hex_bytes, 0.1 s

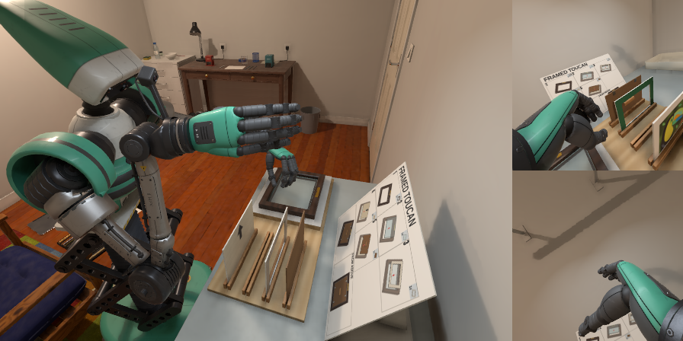R 18 175 431, 83 12 54, 54 -35 -76, 96, tips 15 -12 123, 21 106 124, 4 106 125, -13 107 122, -28 104 102. L 51 502 675, -2 85 -53, -73 35 59, 23, tips 15 -28 124, 21 -66 126, 4 -66 125, -13 -67 122, -27 -69 110. Base. Camera 1463, -2 56 83, 100 4 0

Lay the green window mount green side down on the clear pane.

8008008008008008000008008008008008008008008008008008008008008008008CF7408567BC80E799C08800800800800800800800800800800800800800800800800800800
